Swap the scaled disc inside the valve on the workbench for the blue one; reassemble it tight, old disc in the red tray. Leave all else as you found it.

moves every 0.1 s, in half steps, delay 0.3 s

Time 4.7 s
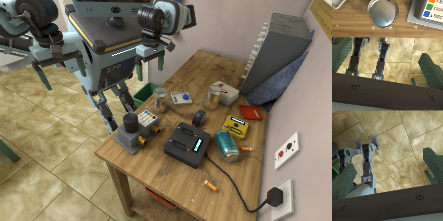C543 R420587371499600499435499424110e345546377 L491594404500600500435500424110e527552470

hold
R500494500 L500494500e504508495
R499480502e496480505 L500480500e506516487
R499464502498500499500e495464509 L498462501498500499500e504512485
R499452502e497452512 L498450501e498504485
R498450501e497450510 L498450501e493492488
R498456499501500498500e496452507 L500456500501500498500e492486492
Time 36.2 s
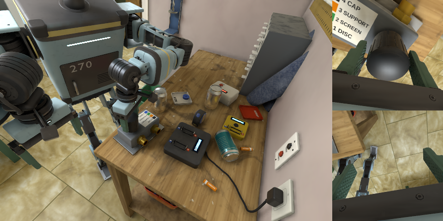C543 R437599312500600500449500414110e367576309 L476618354500600500457500410067e520572417

L500500500500606500500
L500502500500604500500e500494500
L500500500500604500500
L500500500500604500500
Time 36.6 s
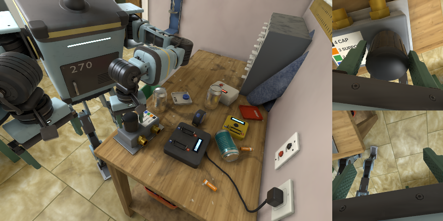C543 R437599312500600500449500414110e367576309 L476619354500600500402500478067e520571417

L500502500500604500500
L500500500500604500500e500494500
L500500500500606500500
L500500500500606500500
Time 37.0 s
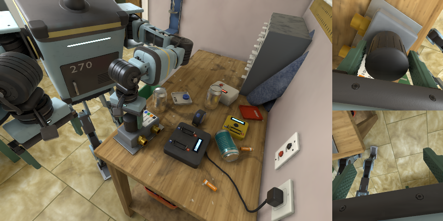C543 R437599312500600500449500414110e367576309 L476619354500600500411500545067e520571417

L500502500500604500500
L500500500500604500500e500494500
L500500500500604500500
L500500500500604500500
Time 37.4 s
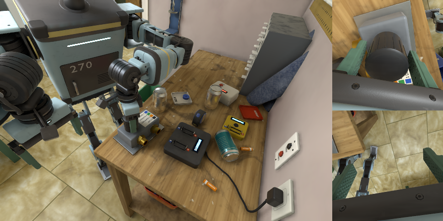C543 R437599312500600500449500414110e367576309 L476619354500600500470500595067e520570417

L500502500500606500500
L500500500500606500500e500496500
L500500500500604500500
L500500500500604500500
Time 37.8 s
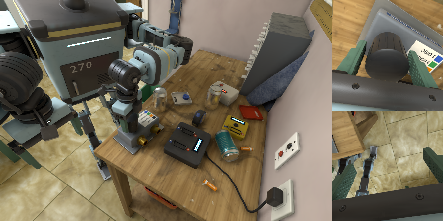C543 R437599312500600500449500414110e367576309 L476619354500600500547500588067e520570417

L500502500500604500500
L500500500500598500460e500494500
L500500500500560500460
L500500500500514500460
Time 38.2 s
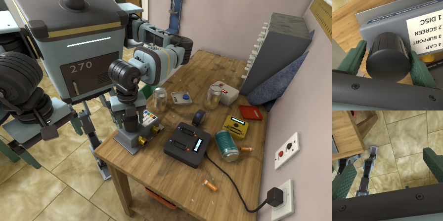C543 R437599312500600500449500414110e367576309 L476619354500600500596500528067e520570417

L500500500500482500490
L500500500500460500490
L500500500500430500490
L500498500500404500500e500498500
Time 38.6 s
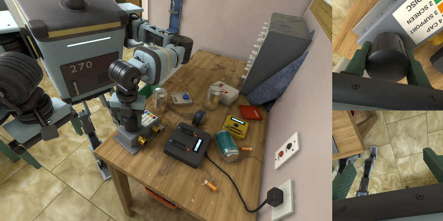C543 R437599312500600500449500414110e367576309 L476619354500600500600500495053e520569417

L500496500500392500500
L500492500500398500500
L500492500500436500500
hold
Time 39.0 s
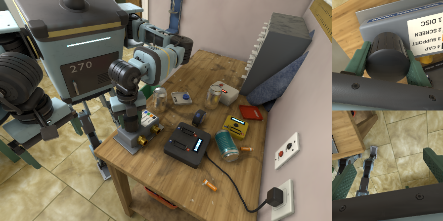C543 R437599312500600500449500414110e367576309 L476619354500600500586500551053e520570417

hold
hold
L500496500500454500500e500492500
L500498500500406500500
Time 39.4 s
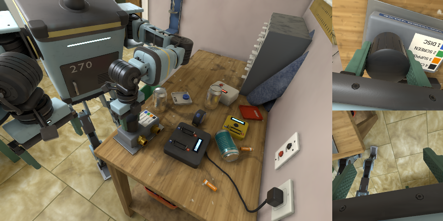C543 R437599312500600500449500414110e367576309 L476619354500600500561500580053e520570417

L500496500500392500500
L500492500500398500500
L500492500500436500500
L500492500500478500500
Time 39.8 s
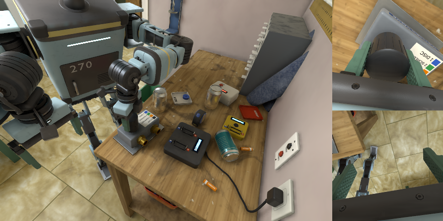C543 R437599312500600500449500414110e367576309 L476619354500600500520500598053e520570417

hold
hold
L500496500501454498500e498490499
L500498500501408498500
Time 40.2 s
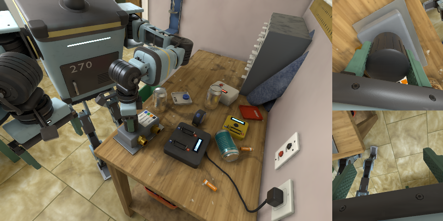C543 R437599312500600500449500414110e367576309 L476619354500600500481500598053e520571417

L500496500501392498500
L500492500501398498500
L500492500501436498500
L500492500501476498500
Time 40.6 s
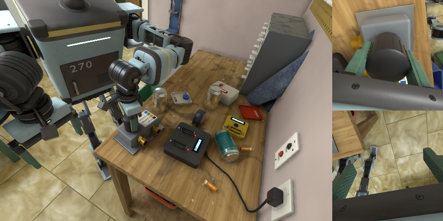C543 R437599312500600500449500414110e367576309 L476619354500600500433500574053e520571417

hold
hold
L500496500501454498500e500490497
L500498500501408498500
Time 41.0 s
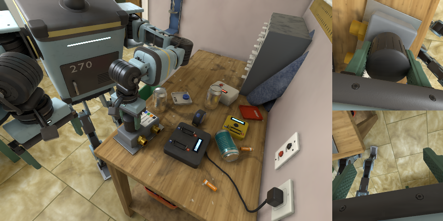C543 R437599312500600500449500414110e367576309 L476619354500600500414500552053e520571417

L500496500501392498500
L500492500501398498500
L499492502501436498500
hold
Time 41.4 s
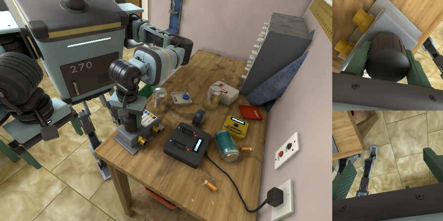C543 R437599312500600500449500414110e367576309 L476619354500600500400500510053e520571417

hold
hold
L500496500501454498500e498490499
L500498500503406500500
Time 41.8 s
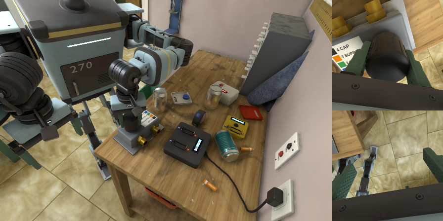C543 R437599312500600500449500414110e367576309 L476619354500600499404500472053e520572417

L500496500503390500500
L499492502503398500500
L499492502503438500500
L499492502502478501500
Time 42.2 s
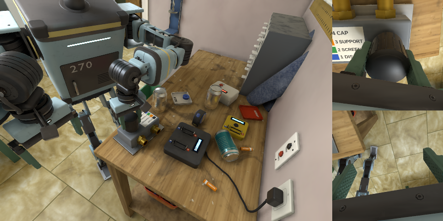C543 R437599312500600500449500414110e367576309 L476619354500600499426499433053e520571417

Le498488499
hold
hold
L500496500502454501500
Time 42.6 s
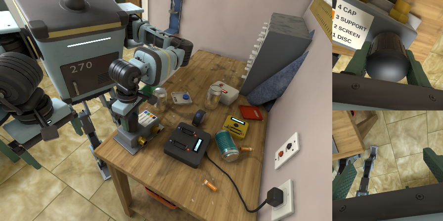C543 R437599312500600500449500414110e367576309 L476619354500600499457499410053e520572417

L500498500502408501500
L499496502502392501500
L499492502502398501500e500496497
L499492502502436501500
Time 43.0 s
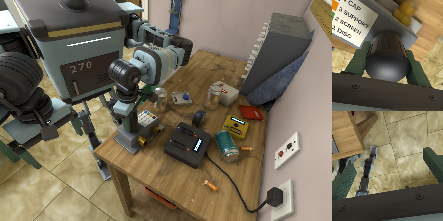C543 R437599312500600500449500414110e367576309 L476619354500600499490499401053e520572417

hold
L500492500502496501500
hold
hold
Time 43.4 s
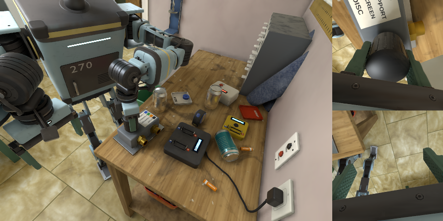C543 R437599312500600500449500414110e367576309 L476619354500600500537499407053e520571417

L499492502502504501513
L499492502502514501500
L499494502502550501500
L499504502502586501500
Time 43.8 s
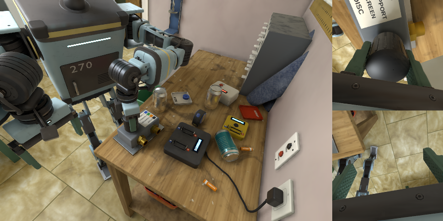C543 R437599312500600500449500414110e367576309 L476619354500600500538500407053e520571417

L500504500500602500500e500496500
L500502500500604500500
L500500500500604500500
L500502500500604500500
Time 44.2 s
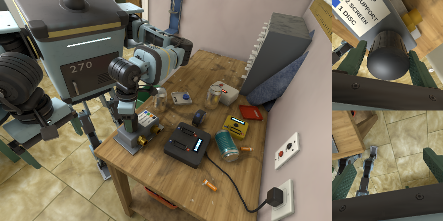C543 R437599312500600500449500414110e367576309 L476618354500600500483500401066e520571416

L500500500500604500500e500494500
L500500500500604500500
L500500500500604500500
L500502500500604500500
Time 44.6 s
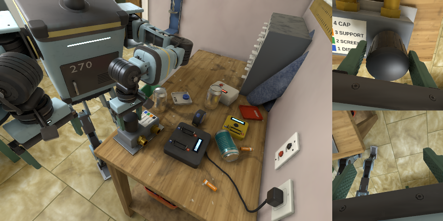C543 R437599312500600500449500414110e367576309 L476618354500600500424500435066e520571416

L500500500500604500500e500494500
L500500500500604500500
L500500500500604500500
L500502500500606500500
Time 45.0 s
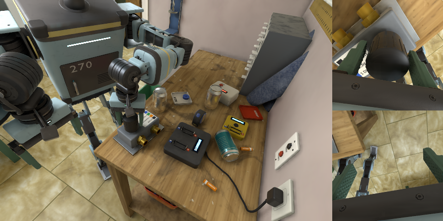C543 R437599312500600500449500414110e367576309 L476618354500600500400500508066e520571417

L500500500500606500500
L500500500500604500500e500492500
L500500500500604500500
L500500500500604500500
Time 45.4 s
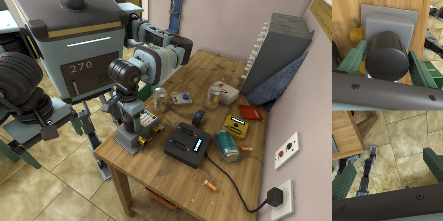C543 R437599312500600500449500414110e367576309 L476618354500600500437500577066e520570417

L500502500500604500500
L500500500500604500500
L500500500500604500500e500494500
L498500499500604500500
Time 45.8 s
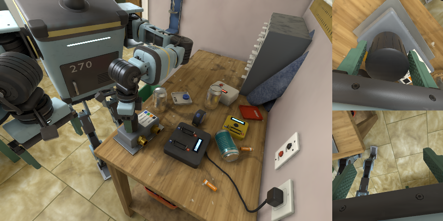C543 R437599312500600500449500414110e367576309 L476618354500600500510500599066e520570417

L500500500500604500500
L500500500500604500500
L500500500500604500500e502496501
L500502500500598500460
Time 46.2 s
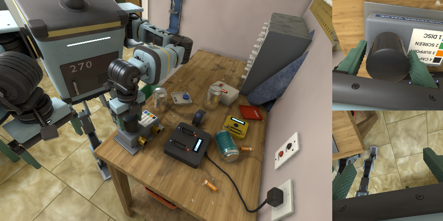C543 R437599312500600500449500414110e367576309 L476618354500600500584500554066e519570416

L500500500500560500460
L500498500500514500460
L498498499500482500490
L498498499499462502490
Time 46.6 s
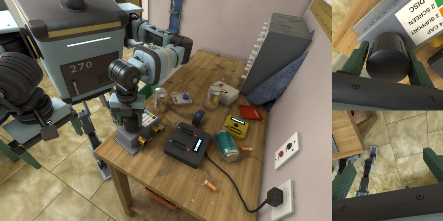C543 R437599312500600500449500414110e367576309 L476619354500600500600500492054e520570416

L498498499499430502490e502496501
L498498499500402500500
L498494499500392500500
L500492500500398500500
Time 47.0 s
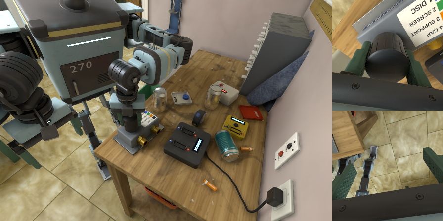C543 R437599312500600500449500414110e367576309 L476619354500600500599500513054e520570417

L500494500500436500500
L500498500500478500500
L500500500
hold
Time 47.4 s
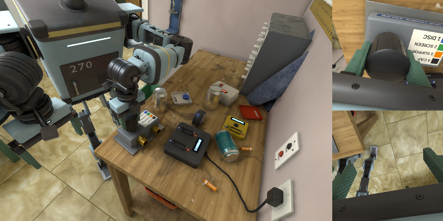C543 R437599312500600500449500414110e367576309 L476618354500600500564500577054e519570416

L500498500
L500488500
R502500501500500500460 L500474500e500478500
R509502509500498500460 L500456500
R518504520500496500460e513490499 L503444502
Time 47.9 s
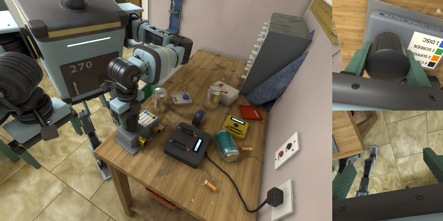C543 R437599312500600500449500414110e367576309 L476617354500600500561500579054e519570416

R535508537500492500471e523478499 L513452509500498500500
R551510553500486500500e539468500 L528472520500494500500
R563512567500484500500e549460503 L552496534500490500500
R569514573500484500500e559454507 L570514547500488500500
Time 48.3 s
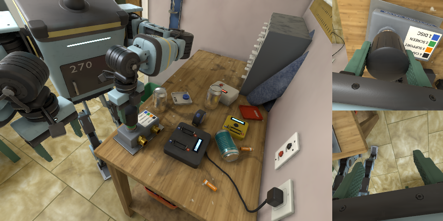C543 R439600315500600500451500413073e369575309 L476607354500600500561500579054e519564416

R569516576500484500500e564452513 L578530553500486500500
R567514574500484500500e571470518 L581536555500484500500
R569514573501482498500e577492523 L581538555500484500500
R569518573501482498500 L581540555502486501500
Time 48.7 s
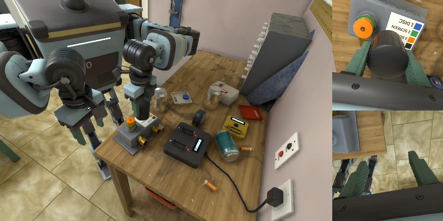C543 R453603330499600500462500407066e380567310 L488607362500600500554500584054e527564425

R563514567500484500500 L581538555500486500500
R555512558500486500500 L581540555500484500500
R539508542 L578540555501484498500
R523506526500494497500 L578540553501486498500
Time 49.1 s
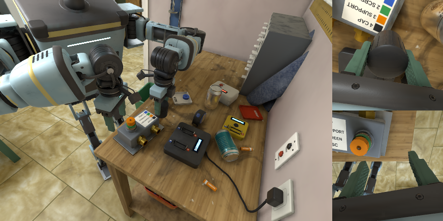C543 R468606346500600500474500403066e397563315 L506616374500600500544500590053e537569442

R509504511 L575546550500486500500e514512571
R503500502500500500500 L568552546500488500500
L546552532500492500500
L525548517500496500500
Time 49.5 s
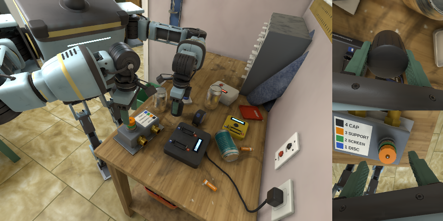C543 R476608354500600500481500402066e407564320 L524625386500600500533500594053e542574459

L509536504
L503520500500498500518
L503522500
L501516498
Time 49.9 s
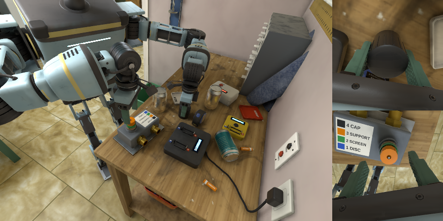C543 R476608354500600500480500402066e408564320 L533635393500600500528500596054e543577468

R500498500
hold
hold
hold
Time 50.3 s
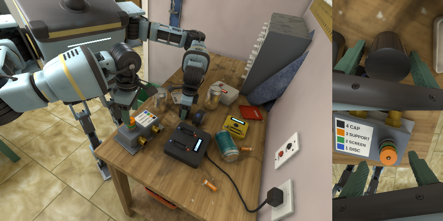C543 R476608354500600500480500402066e408564320 L533638393499600500528500596071e543579468

hold
hold
R498508499 L500486500
R496520499500500500483 L500472500
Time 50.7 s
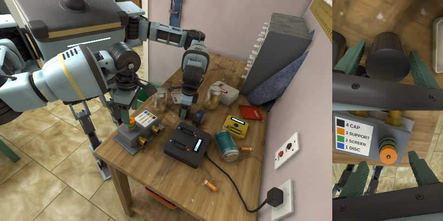C543 R476608354500600500480500402066e408564320 L533638393500600500528500596071e543579468

R496534499 L500452500
R498544499e495516497 L500440500
R500538500 L500448500
R500524500 L500466500
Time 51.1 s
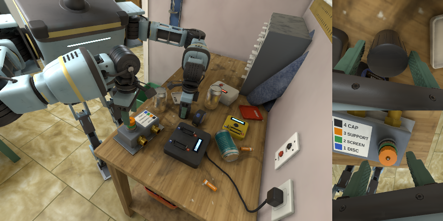C543 R475611354500600500480500402052e407565320 L533634393500600500528500596071e543578469

R500512500 L500482500
R500506500
hold
hold
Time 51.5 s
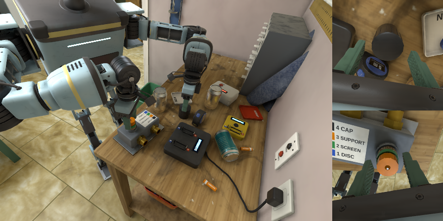C543 R475618354500600500480500402049e407569319 L533624393500600500528500596071e543574469

R500500500500500500483
hold
R500502500
hold
hold
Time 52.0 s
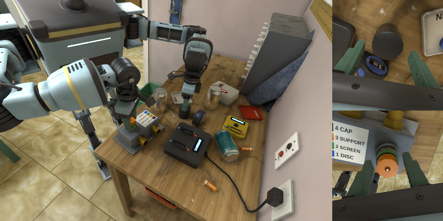C543 R475618354500600500480500402048e407569319 L533624393500600500528500596071e543573468

hold
R500492500
R500482500
R500466500
R500458500
R503460495
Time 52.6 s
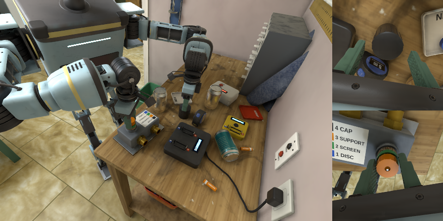C543 R475618354500600500480500402035e407569319 L533624393500600500528500596071e543573468

R510472490
R522492476
R533512464
R542532454
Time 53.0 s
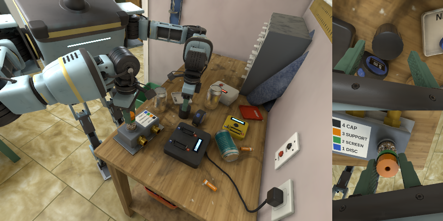C543 R476610353500600500480500402035e407565320 L533624393500600500528500596071e543573468

R547544447
R549552444e525518517
R552554444e527518521
R552556444e535522527
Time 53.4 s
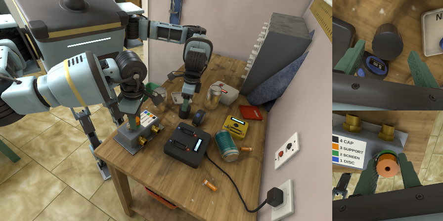C543 R482612346500600500480500402035e410566322 L533624393500600500528500596071e543573468

R550560447e539526532
R543558452e537526534
R535562461e535528534
R523554475
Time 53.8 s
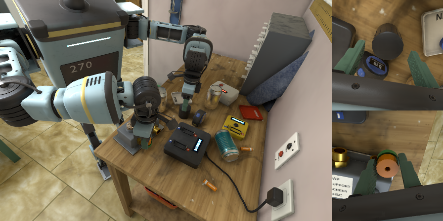C543 R495625332499600500480500402035e419572328 L533624393500600500528500596071e543573468

R511544488
R504530498
R500520500501500498516
hold
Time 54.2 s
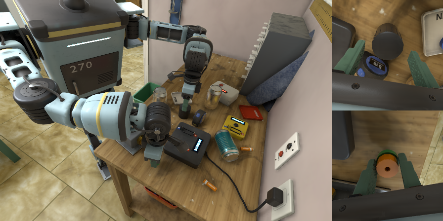C543 R501636325499600500480500402035e425576334 L533624393500600500528500596071e543573468

hold
R500500500
hold
hold
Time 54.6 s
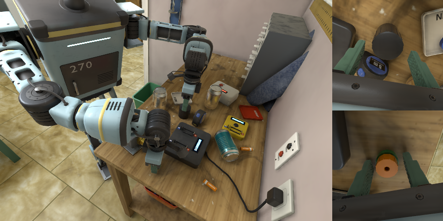C543 R501641325500600500481500402051e425579334 L533624393500600500528500596071e543573468

R500488500 L490498493500496500486
R500474500 L479494485500492500500
R499456502498498499500 L457486470501484498500e497490463
R492446504499496494460 L440482460501478498500e492488448
R483450510498490486460 L433482456500476500500e490490441
R474464516498486479460 L435482457500474500500
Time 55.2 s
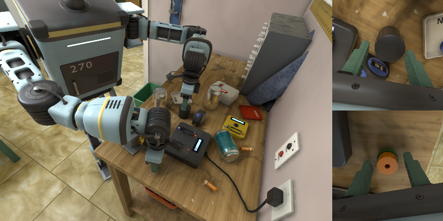C543 R501638325500600500481500402051e425578334 L531623391500600500525500597058e543573467

R466474525498482474470 L437484458500474500500
R461476531499478467500e408502443 L438480456498476499500
R456482535499474463500 L435482457500476500500
R450480540501470457500 L429480452500472500500
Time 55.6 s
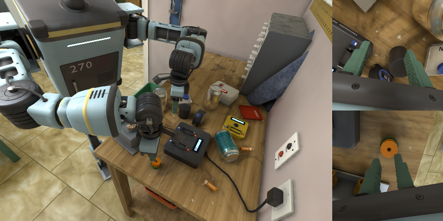C543 R498628327510599498487500401016e415574325 L517620382500600501507499600057e541571454

R445478547503468453500 L422480447500468500500
R439476552507466451500 L417478444500468500500e458482424
R436472555512464452500 L417476444500468500500
R438476554515466454500 L422478447500468500500
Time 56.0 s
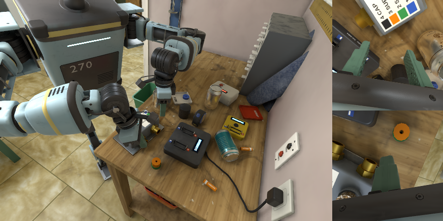C543 R488623335538593502506500400000e393577314 L502615372500600500487500599057e536569440

R442484552517468455500e389530505 L429482452499470502500
R455500539514474466500 L446484462499478502500
R471518524511484478500 L465490477500486500500
R488528514505492489500 L484494488
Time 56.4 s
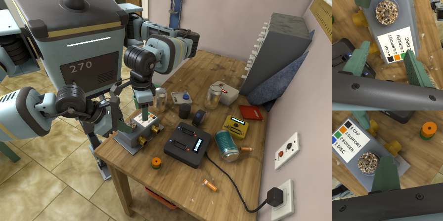C543 R474617346565573522531500405000e366584310 L484610360500600501463500593057e526566423

R495530507
R500528500
R500526500
R500524500
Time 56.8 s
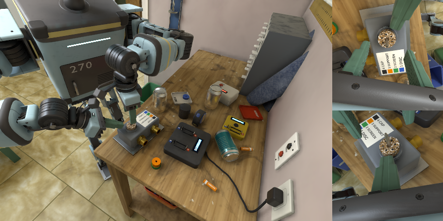C543 R467620353574557536544500410000e352590312 L476608354500600500452500588057e519564416

R498528499
R498532499
hold
hold
